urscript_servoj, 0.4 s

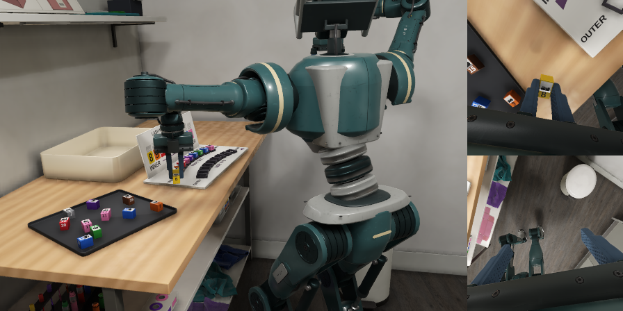R joints -21 137 33 98 -47 88 -150, 416 -296 1136, 0 0 -100, 0 -100 0, 110. L joints 57 107 -67 137 90 -78 12, 251 392 899, -1 0 -100, -35 -94 0, 19. Torso joints 354. Base. Camera -886 775 1314, 85 -43 -29, -46 -89 -4
servoj([-0.3589, 2.3908, 0.5823, 1.7152, -0.8152, 1.5293, -2.6223]) # right
rq_move(0) # right
servoj([0.9911, 1.8607, -1.1723, 2.3925, 1.5632, -1.3549, 0.2087]) # left
rq_move(210) # left
set_torso([0.354])
set_base([0.000, 0.000, 0.0000])

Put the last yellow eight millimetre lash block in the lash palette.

servoj([-0.3598, 2.3885, 0.5808, 1.7182, -0.8168, 1.5263, -2.6218]) # right
servoj([1.0934, 1.2871, -1.1292, 2.2488, 1.4603, -1.6401, 0.9077]) # left
rq_move(219) # left
set_torso([0.355])
